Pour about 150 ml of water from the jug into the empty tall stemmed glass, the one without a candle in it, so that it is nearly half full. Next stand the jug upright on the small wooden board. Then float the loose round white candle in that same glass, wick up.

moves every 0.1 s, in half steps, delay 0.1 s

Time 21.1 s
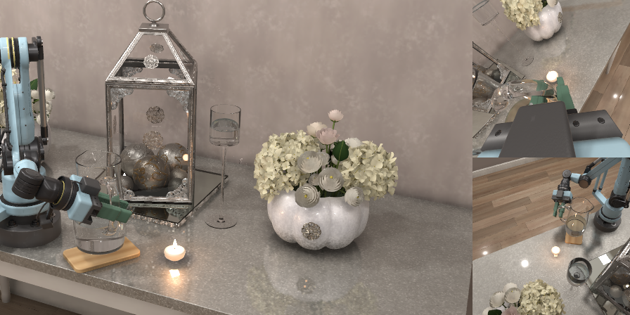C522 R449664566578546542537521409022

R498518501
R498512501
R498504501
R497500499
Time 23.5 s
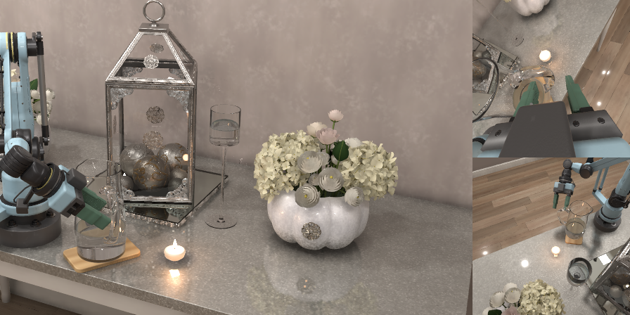C522 R437662560564568535532518407052

R492496498
hold
R500500500
hold
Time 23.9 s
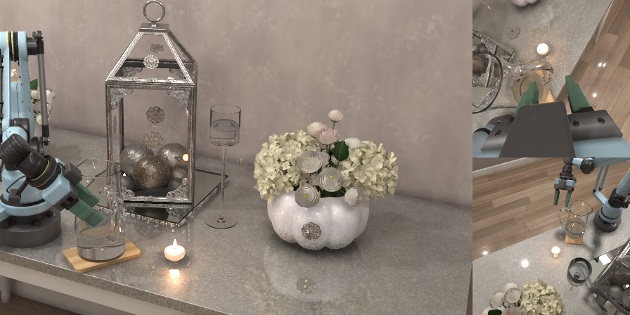C522 R434661559560573533531517406052

R501500497
R501498490502502508500
R503496480506504519504
R508490466511508540500
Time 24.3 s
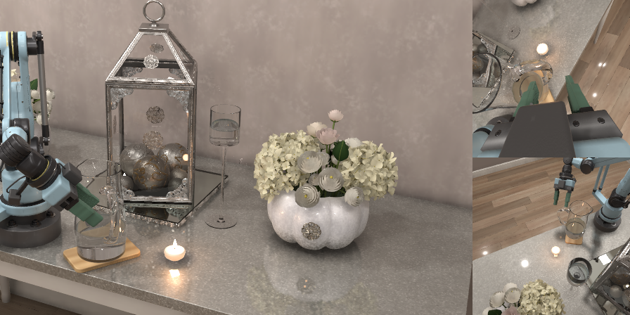C522 R434660558559574533530518406052

R513484454513514555505
R520476450510520563500
R527472455504526564507
R540468468496532562500
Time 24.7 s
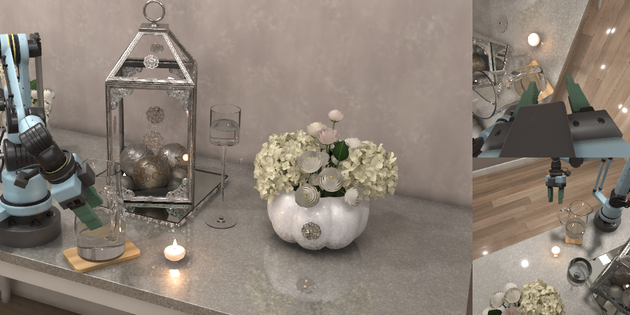C522 R436657550534587535513532406057

R552464487490540559500
R565462514483548547500
R575464540477554536500
R580474568475558521500
